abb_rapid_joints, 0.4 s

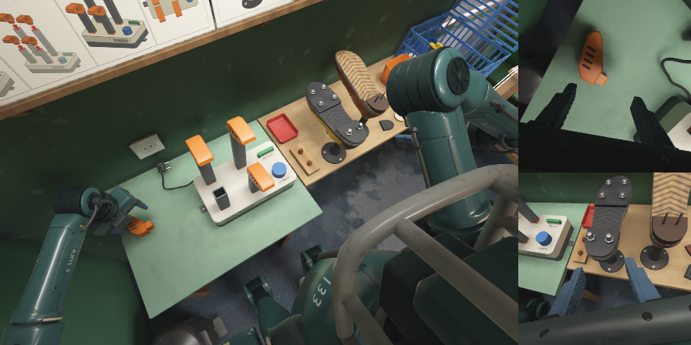R joints 127 -9 100 137 -88 -105 33, 329 -374 258, 68 34 -65, 44 -90 -1, 52. L joints 85 67 -87 94 -89 83 52, 481 370 122, 8 -9 -99, 42 -90 11, 71. Torso joints 368. Base. Camera 169 149 797, 37 -21 -90, -45 -89 2
T_ROB_R: MoveAbsJ [126.6,-9.4,99.9,137.2,-87.7,-104.5,32.5], vmax, fine, tool0;
T_ROB_R: g_MoveTo 51.8;
T_ROB_L: MoveAbsJ [85.4,67.2,-86.7,94.2,-89.3,83.0,52.0], vmax, fine, tool0;
T_ROB_L: g_MoveTo 71.2;
Set_torso [367.8];
Set_base [0.0,0.0,0.0];

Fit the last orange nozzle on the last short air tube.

T_ROB_L: MoveAbsJ [82.6,63.2,-89.1,86.2,-93.3,84.0,62.3], vmax, fine, tool0;
Set_base [-0.1,-0.2,0.0];
